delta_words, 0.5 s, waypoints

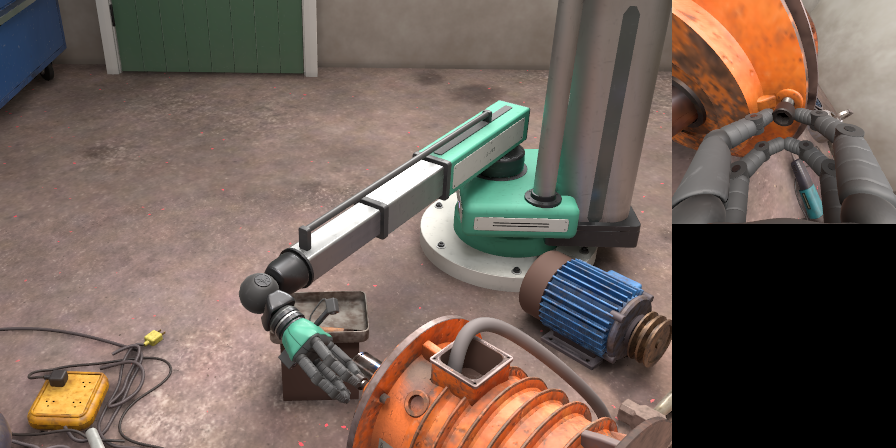R 16 914 999, 65 30 -69, -37 -67 -64, 18, tips 19 -17 146, 18 18 146, -18 5 143, -18 -6 143. Camera 1184, 0 51 86, 100 1 0

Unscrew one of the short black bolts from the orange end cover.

R left 1 up 15 near 6 tipnear 37 ccw 14 tipleft 34 close 15t499524488i500467483m500476485r500524486
